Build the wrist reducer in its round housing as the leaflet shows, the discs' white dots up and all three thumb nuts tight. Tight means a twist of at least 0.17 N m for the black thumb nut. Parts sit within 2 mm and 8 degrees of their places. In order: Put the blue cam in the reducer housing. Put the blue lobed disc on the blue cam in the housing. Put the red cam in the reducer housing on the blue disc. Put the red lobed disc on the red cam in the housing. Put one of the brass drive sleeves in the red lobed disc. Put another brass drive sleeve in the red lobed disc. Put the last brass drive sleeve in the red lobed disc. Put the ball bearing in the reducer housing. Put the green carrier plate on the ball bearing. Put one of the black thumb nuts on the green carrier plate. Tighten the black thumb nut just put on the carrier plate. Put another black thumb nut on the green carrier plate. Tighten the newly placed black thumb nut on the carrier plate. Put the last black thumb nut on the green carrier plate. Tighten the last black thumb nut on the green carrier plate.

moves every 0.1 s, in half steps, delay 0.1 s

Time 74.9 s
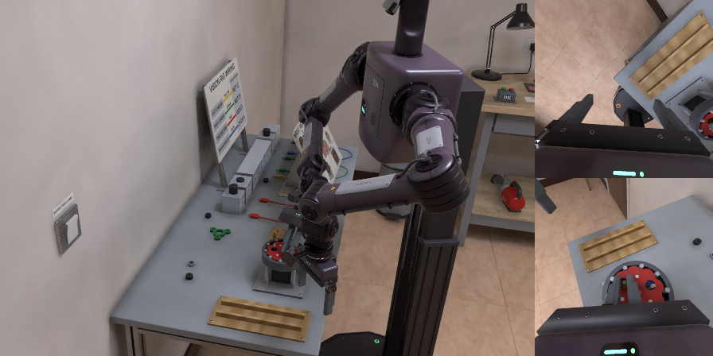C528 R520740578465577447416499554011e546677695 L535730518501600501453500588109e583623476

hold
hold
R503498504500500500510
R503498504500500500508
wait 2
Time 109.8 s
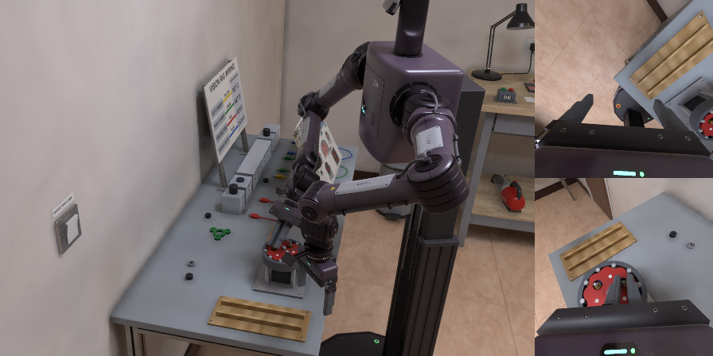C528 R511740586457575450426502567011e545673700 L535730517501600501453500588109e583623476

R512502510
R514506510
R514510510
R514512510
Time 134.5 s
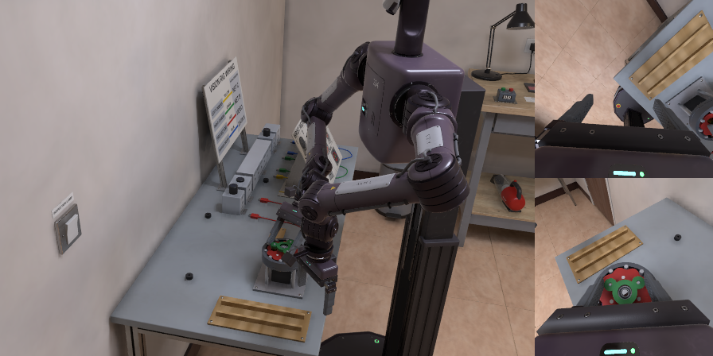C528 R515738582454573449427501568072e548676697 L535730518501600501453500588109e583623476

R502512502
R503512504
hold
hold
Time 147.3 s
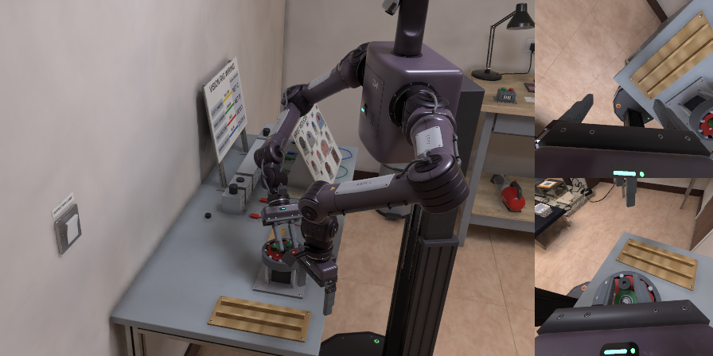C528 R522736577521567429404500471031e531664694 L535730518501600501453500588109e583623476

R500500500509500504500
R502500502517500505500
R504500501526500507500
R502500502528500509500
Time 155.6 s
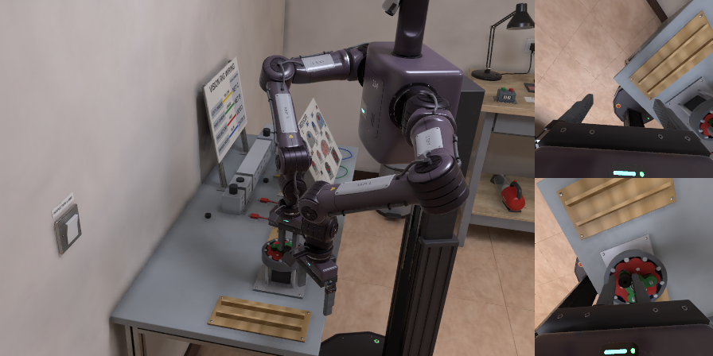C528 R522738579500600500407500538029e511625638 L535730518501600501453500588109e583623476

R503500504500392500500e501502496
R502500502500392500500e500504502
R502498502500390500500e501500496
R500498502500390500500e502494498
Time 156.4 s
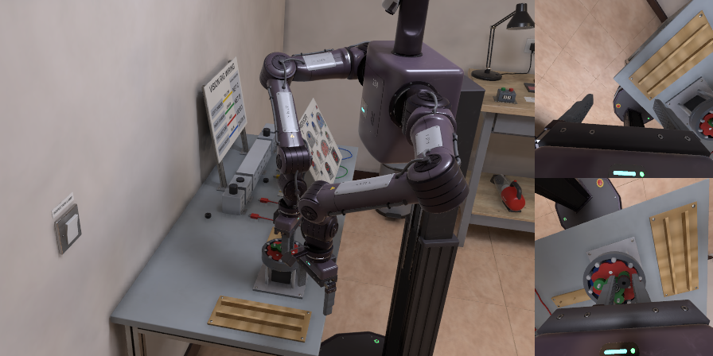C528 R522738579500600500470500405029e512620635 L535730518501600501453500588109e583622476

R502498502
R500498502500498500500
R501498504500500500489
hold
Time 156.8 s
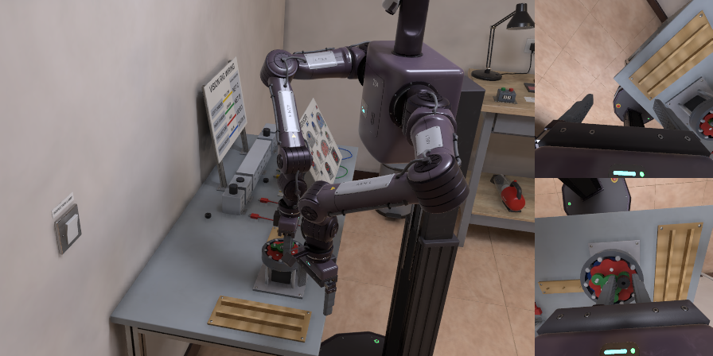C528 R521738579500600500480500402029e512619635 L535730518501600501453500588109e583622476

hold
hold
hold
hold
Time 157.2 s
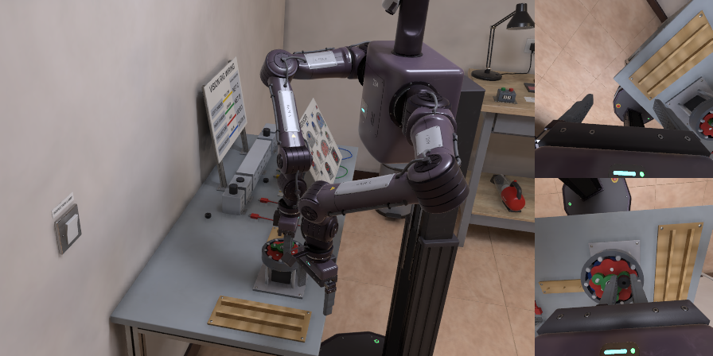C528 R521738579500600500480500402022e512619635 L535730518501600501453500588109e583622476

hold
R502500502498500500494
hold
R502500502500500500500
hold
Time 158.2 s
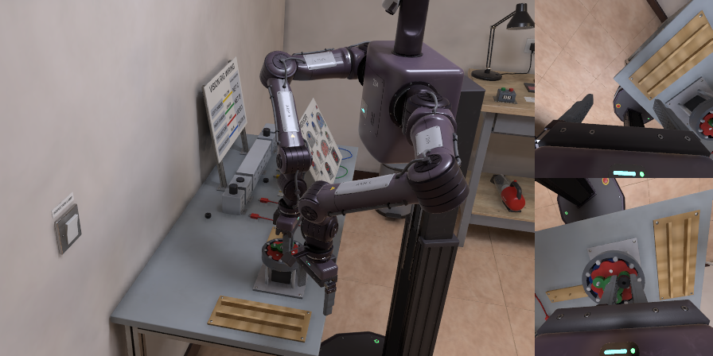C528 R521738579500600500461500408022e511621636 L535730518501600501453500588109e583622476

R502500502500606500500
R503500504498608500500
R503500504498608500500
R503500504500608500500
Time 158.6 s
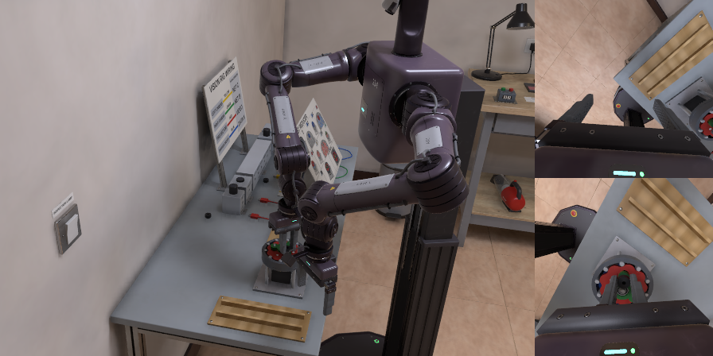C528 R521738579500600500404499473022e510632642 L535730518501600501453500588109e583622476

R505500503500610500500
R505500503500608500500
R505500503500608500500
R505500503498608500500e506530509
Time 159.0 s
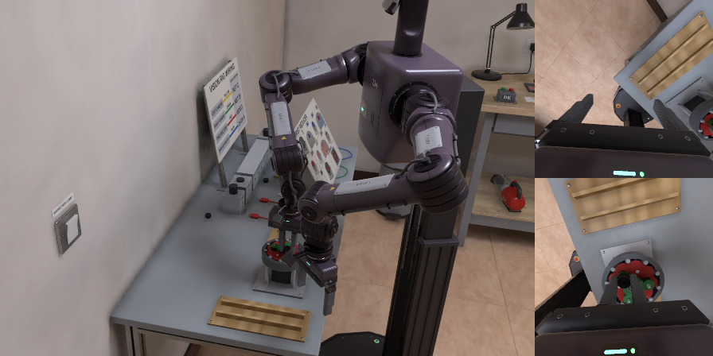C528 R521738579499600500410499544022e511638645 L535730518501600501453500588109e583622476

R505500503498608500500e502512502
R507500503500608498500e502508500
R507500503500608498500e502506498
R507500503500608500500e501500496
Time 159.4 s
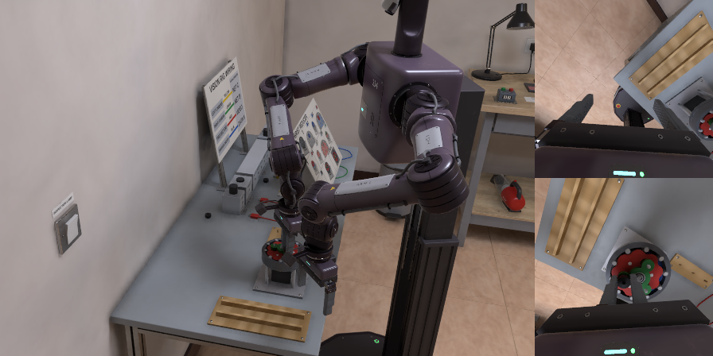C528 R521738579499600500471500596022e512642647 L535730518501600501453500588109e583623476

R506500501500608500500e502502498
R506500501498608498500e500500500
R506500501498608498500e501502496
R506500501500608500500e501500496
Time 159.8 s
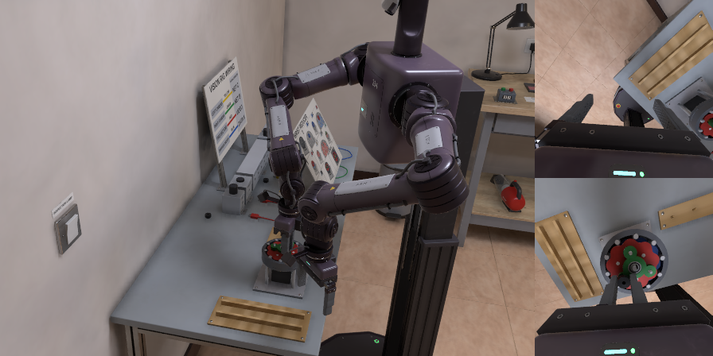C528 R521738579499600500551500586022e512642647 L535730518501600501453500588109e583623476

R506500501498608500500e501500494
R506500499498608500500e502504498
R506500499498608498500e501500496
R504500499498608498500e501502496
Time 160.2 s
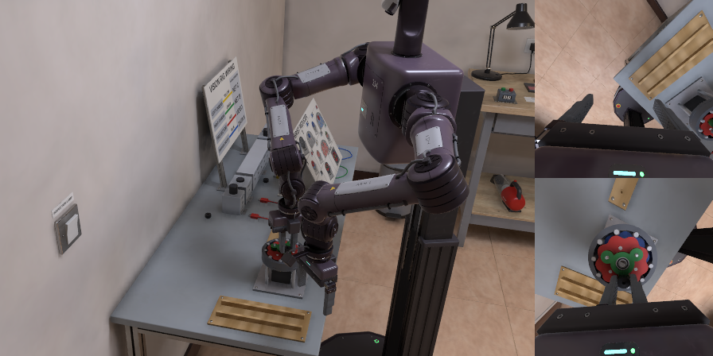C528 R521738579499600501598501520022e512642647 L535730518501600501453500588109e583623476

R504500499498608500500e501502496
R504500499498608500500e502506500
R504500499498608500500e502506500
R502500500498606500500
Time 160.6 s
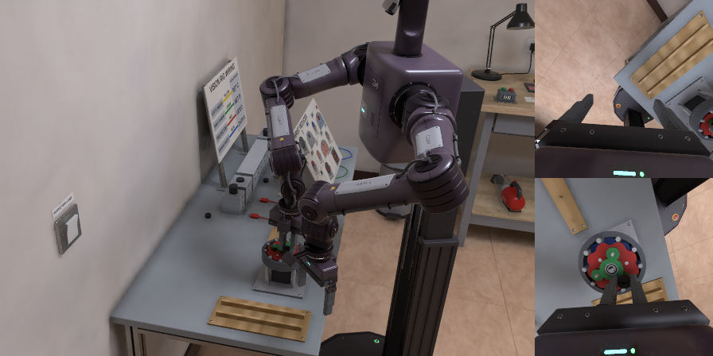C528 R521738579499600500575501433022e512643647 L535730518501600501453500588109e583623476

R502500500498588500500e505518505
R502500500498566500510
R502500502498536500507
R502500502500512500500
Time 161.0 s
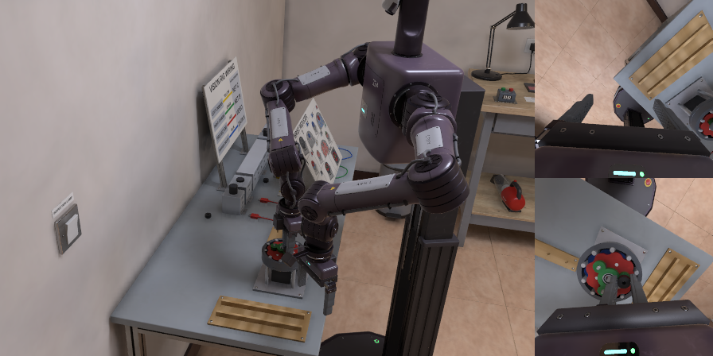C528 R521738579499600500527501404022e513646648 L535730518501600501453500588109e583623476

hold
hold
R502498502
hold
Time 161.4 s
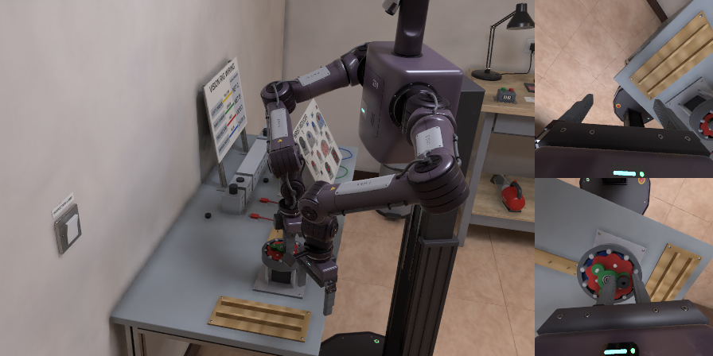C528 R522738579500600501522501402029e513646648 L535730518501600501453500588109e583623476

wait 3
R500498502498474500500
R500498502498444500500
R503498504500420500500
R502498502500402500500e493466483
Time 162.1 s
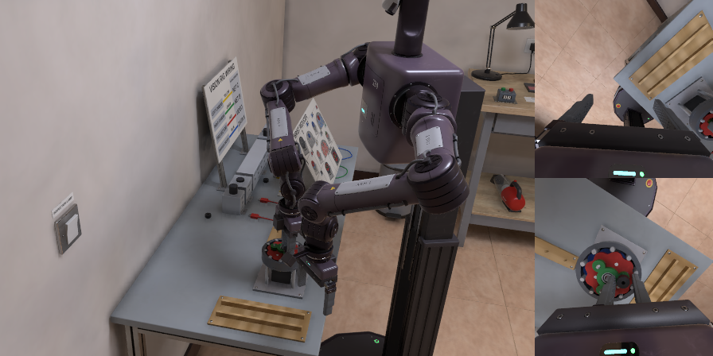C528 R521738579499600500542500409029e513645648 L535730518501600501453500588109e583623476

R502498502500394500500
R502498502500392500500
R503500504500390500500e496466478
R500498502500392500500
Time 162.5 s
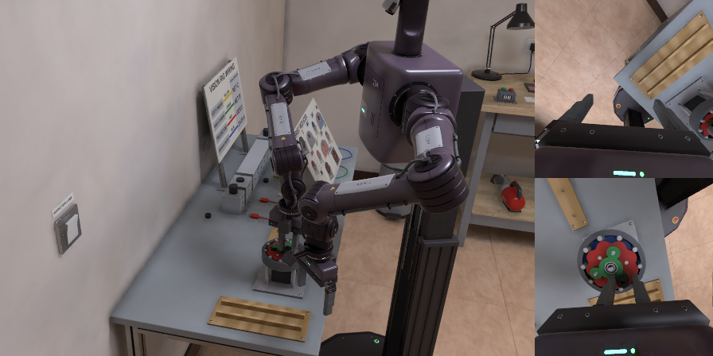C528 R522738579500600500597500475029e511636644 L535730518501600501453500588109e583623476

R500498502500392500500
R502498502500392502500e501462473
R502498502500392502500
R501498504500392500500
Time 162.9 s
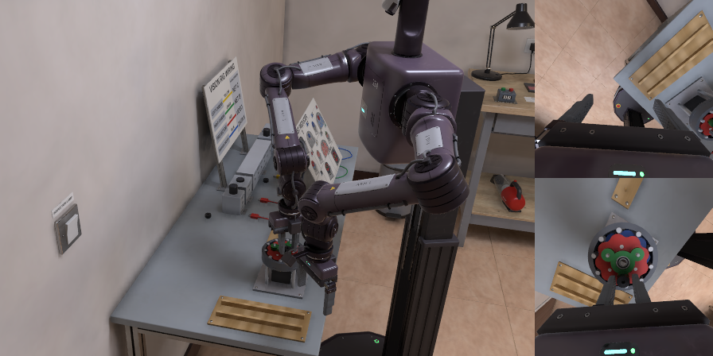C528 R522738579500600500589500546029e511629641 L535730518501600501453500588109e583623476

R501498504500392500500e502482489
R502498502500392500500e501500496
R502498502500392500500e500508502
R500498502500392500500e500500502
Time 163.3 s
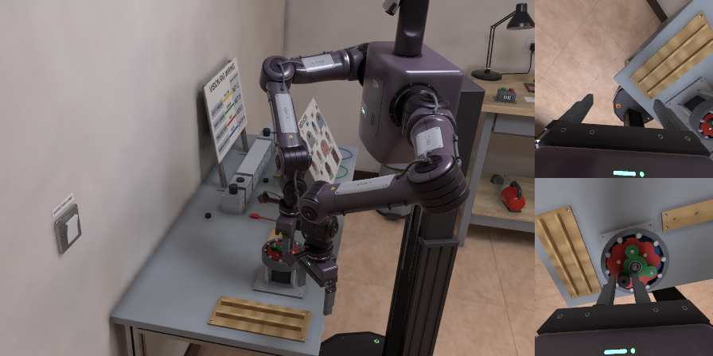C528 R522738579500600500526500596029e511625638 L535730518501600501453500588109e583623476

R500500502500392500500e501498496
R502500502500392500500e501498496
R502498502500392500500e501498496
R503498504500390500500e501498496
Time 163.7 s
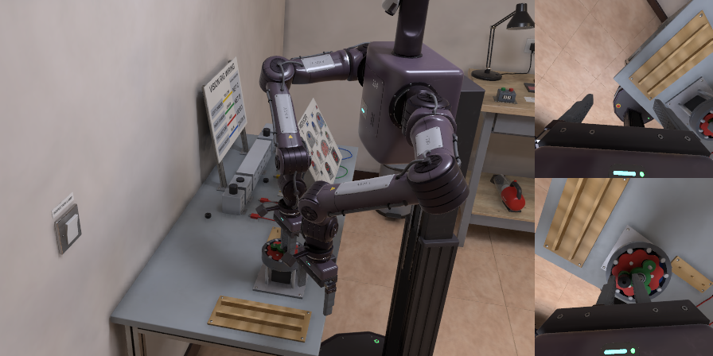C528 R521738579500600500447500585029e511625638 L535730518501600501453500588109e583623476

R503498504500390500500e500506500
R502498502500392500500e500504502
R500500502500392500500e501502496
R500500502500392500500e501502496
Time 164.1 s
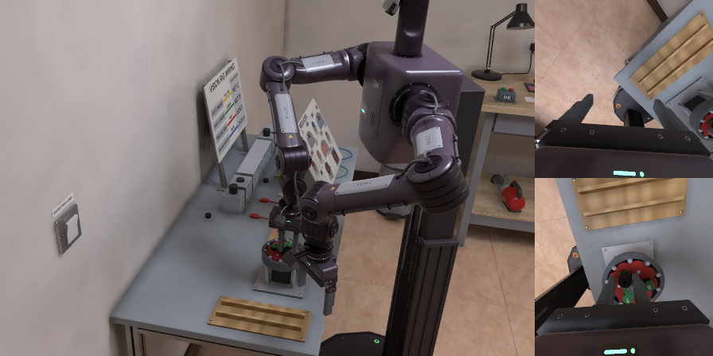C528 R522738579500600500402500518029e511625638 L535730518501600501453500588109e583623476

R502498502500392500500e500506500
R502498502500392500500e500502502
R503500504500392500500e502492498
R501498504500394500500e501496496
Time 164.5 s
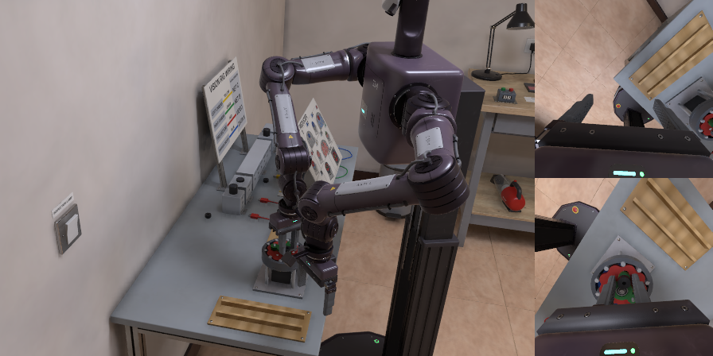C528 R522738579500600500420500439029e511625638 L535730518501600501453500588109e583623476

R502498502500412500500
R502498502500434500500
R502498502500464500500
hold
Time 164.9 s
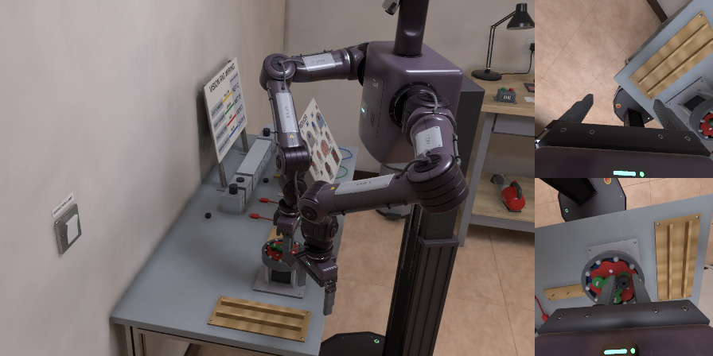C528 R521738579500600500475500403029e511622637 L535730518501600501453500588109e583622476

R501500504500498500500
R501500504500500500489
hold
R502498502
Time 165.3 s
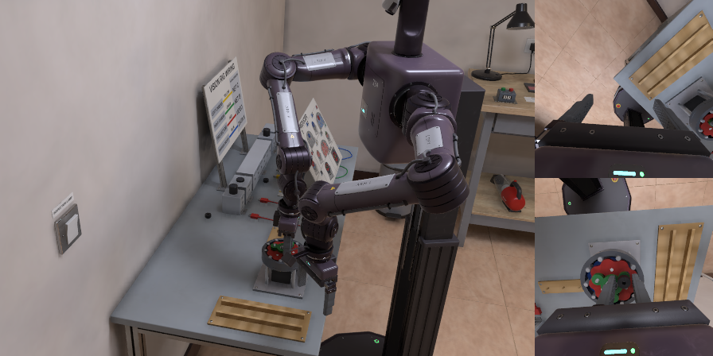C528 R521738579500600500480500402029e511622636 L535730518501600501453500588109e583622476

hold
hold
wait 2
R502498502498500500494
hold
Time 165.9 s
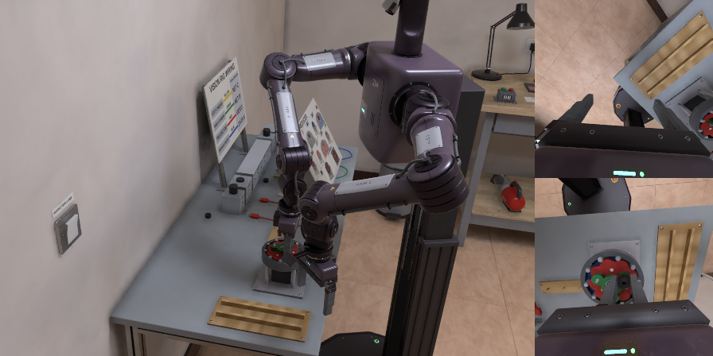C528 R522738579500600500480500402022e511622636 L535730518501600501453500588109e583622476

hold
R502498502500526500500
R502498502500554500500
R502498502500580500500
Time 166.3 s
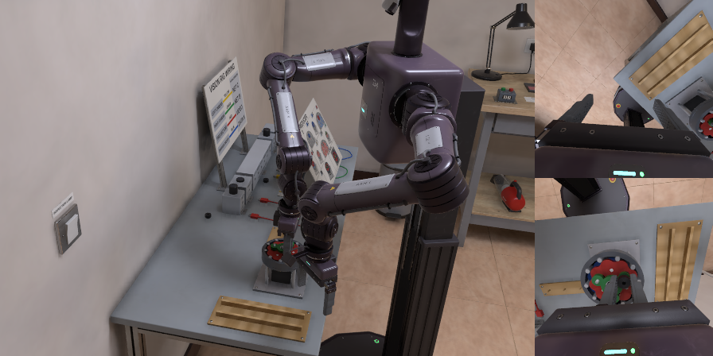C528 R522738579500600500467500406022e511624638 L535730518501600501453500588109e583622476

R502498502500600500500
R503498504498608500500
R503500504498608500500
R503500504500608500500
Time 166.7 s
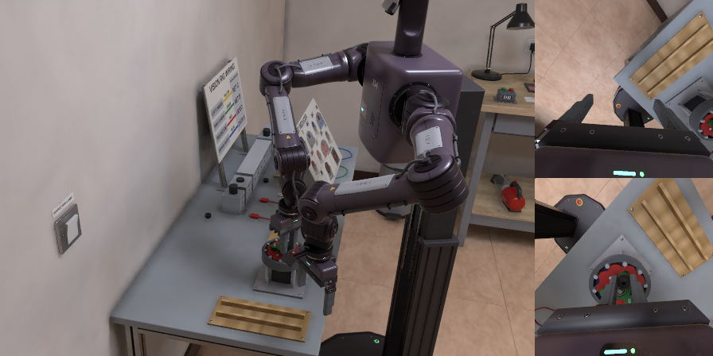C528 R521738579500600500417500445022e510630641 L535730518501600501453500588109e583622476

R503500504500608500500
R503500504500608500500
R505500503500608500500
R505500505498608500500
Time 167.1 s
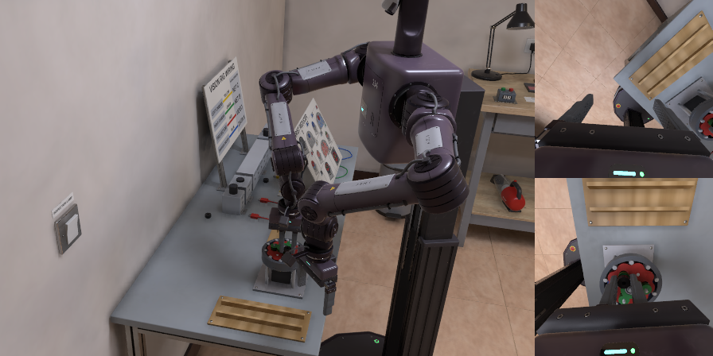C528 R521738579500600500403500524022e511638645 L535730518501600501453500588109e583622476

R505500503498608500500e503516506
R507500503500608498500e501500494
R507500503500608498500e501502496
R507500503500608498500e501500496
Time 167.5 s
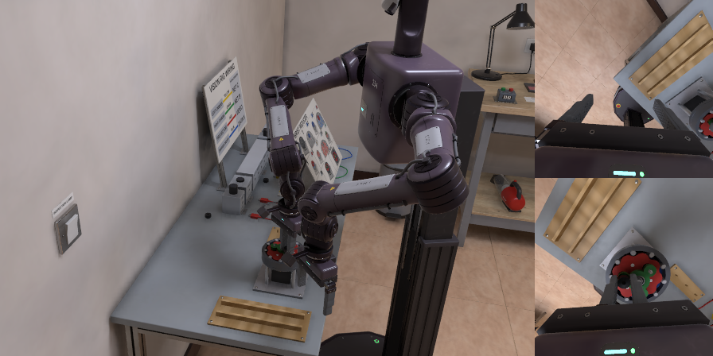C528 R521738579499600500462500593022e512642647 L535730518501600501453500588109e583623476

R507500503500608498500e501500496
R507500503500608500500e501500496
R506500501500608500500e501502496
R506500501498608500500e501502496
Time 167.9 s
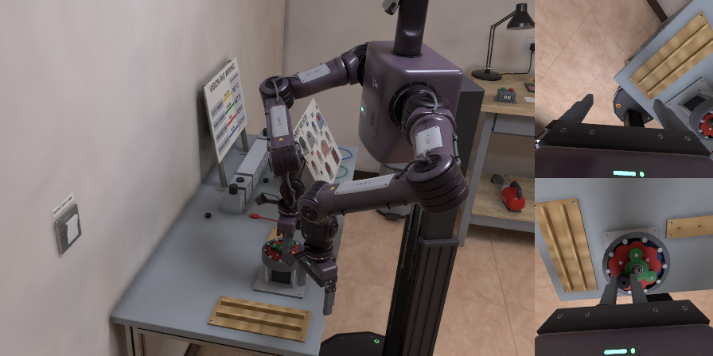C528 R521738579499600500533500594022e512642647 L535730518501600501453500588109e583622476

R506500501498608498500e499498496
R506500499498608498500e500500498
R506500499498608500500e502502498
R506500499498608500500e501500496
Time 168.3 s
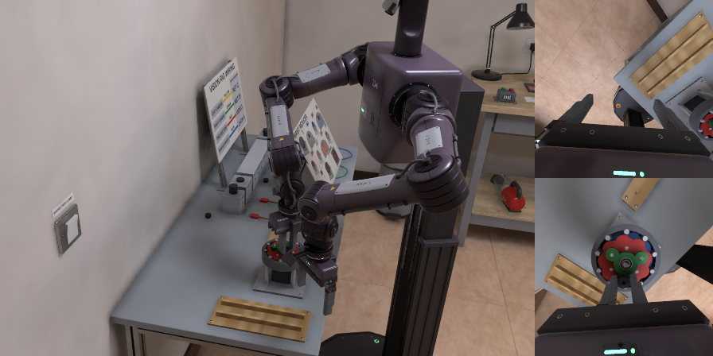C528 R521738579499600500592500539022e512642647 L535730518501600501453500588109e583623476

R504500499498608500500e502502498
R504500499498608500500e500500500
R504498499498608500500e502508500
R504498499498608500500
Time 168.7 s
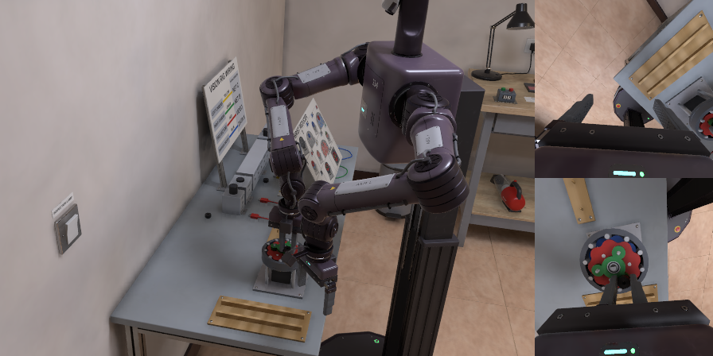C528 R521738579499600500586501450022e512643647 L535730518501600501453500588109e583623476

R502498500498606500500
R502498500498588500500e507522507
R502498500498566500510
R502498500498536500507
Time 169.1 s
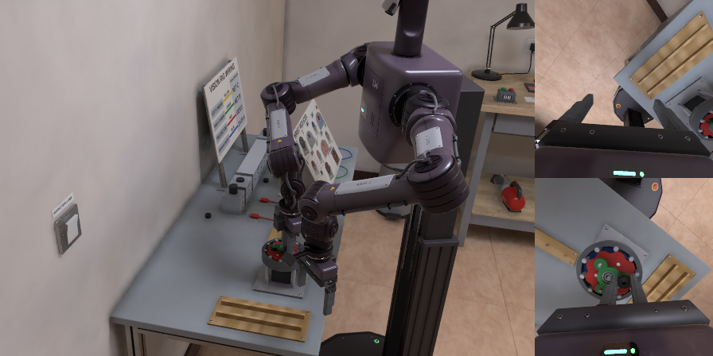C528 R521738579499600501538501407022e513648648 L535730518501600501453500588109e583623476

hold
hold
hold
R501500504500500500500
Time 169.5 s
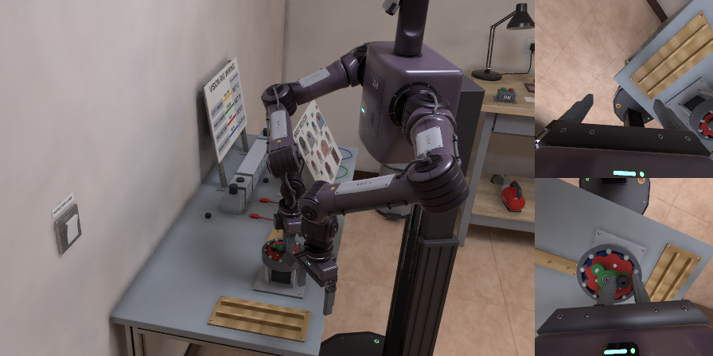C528 R522738579499600500522500403029e514649649 L535730518501600501453500588109e583623476

hold
hold
hold
hold
R502498502500474500500
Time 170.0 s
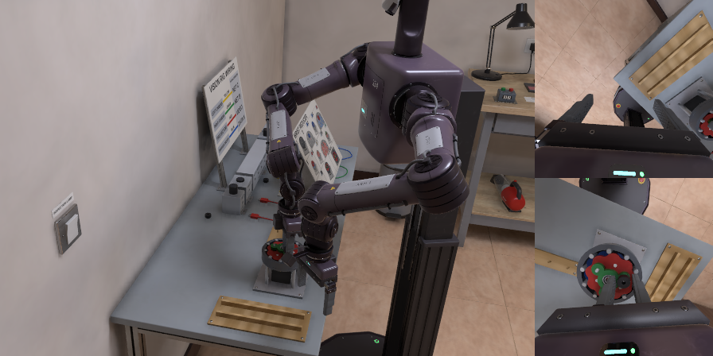C528 R521738579499600500522500402029e514649649 L535730518501600501453500588109e583623476

R502498502500446500500
R502498502500420500500e492474491
R502498502500400500500
R502498502500394500500
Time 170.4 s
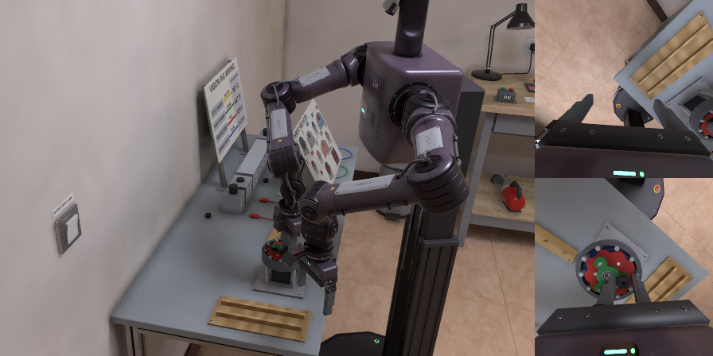C528 R521738579499600500564500423029e512644647 L535730518501600501453500588109e583623476

R502500502500392500500e493466485
R501498504500392500500
R501498504500392500500
R502498502500392500500e496464480
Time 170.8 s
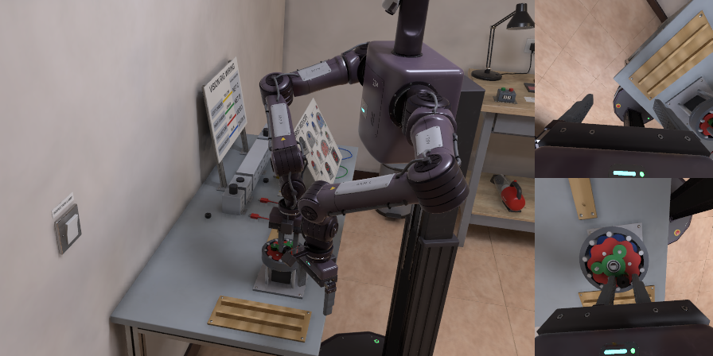C528 R521738579500600500599500485029e511638645 L535730518501600501453500588109e583622476

R502498502500392500500
R502498502500392500500
R503498504500392500500e501462475
R501498504500392500500
